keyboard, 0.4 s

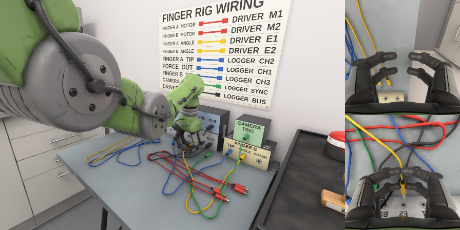R 66 353 611, 0 100 -1, -76 0 65, 0, tips 18 -8 131, 18 4 131, -18 11 129, -18 -10 129. L -299 309 750, 0 100 0, -76 0 65, 21, tips 18 18 131, 18 -19 130, -18 -18 131, -18 18 131. Base. Camera 370, 0 32 95, 100 -1 0

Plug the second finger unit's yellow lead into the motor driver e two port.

R> d1 f1
